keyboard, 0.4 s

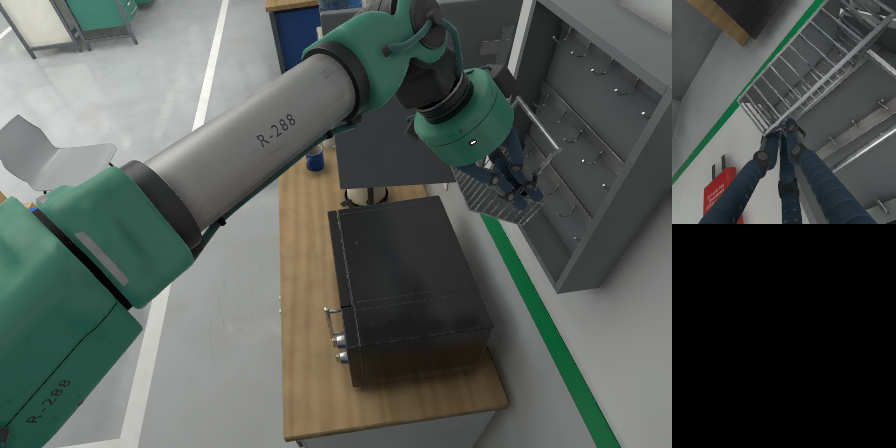R 230 410 407, 62 78 -2, -1 4 100, 11. Camera 2034, -7 74 67, 100 9 0

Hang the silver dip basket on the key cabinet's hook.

> d8 r62 w9 i1 q3 j8 x11
